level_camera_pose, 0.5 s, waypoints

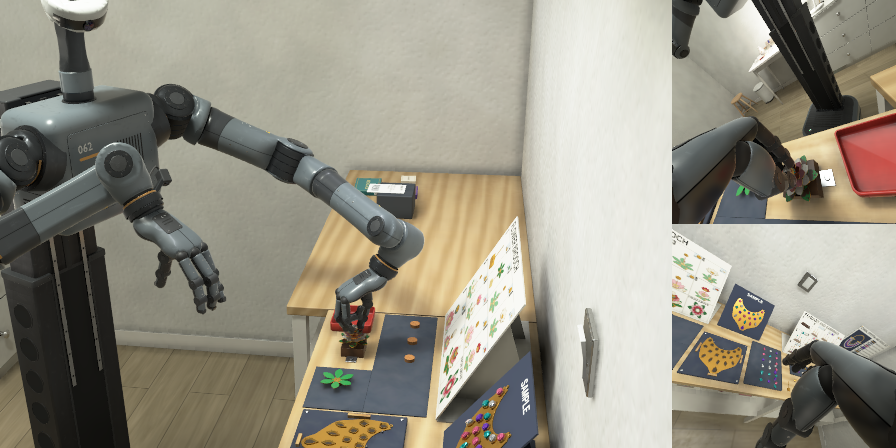R -251 611 1216, 0 100 0, 84 0 -55, 96, tips 17 -13 122, 29 106 123, 6 107 125, -18 107 121. L 23 903 1618, 0 100 0, 97 0 25, 6, tips 16 -33 124, 24 -56 126, 6 -56 126, -13 -40 67. Base. Camera 967, -1 38 92, 100 2 0
R437653554500600500584500445096t500500500i500500500m500500500r500500500 L506726654500600500597500525006t500500500i500500500m500500500r500500500 B500500500

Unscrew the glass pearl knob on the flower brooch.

L506726655500600500595500531000t502485495i499506497m500506496r500500495
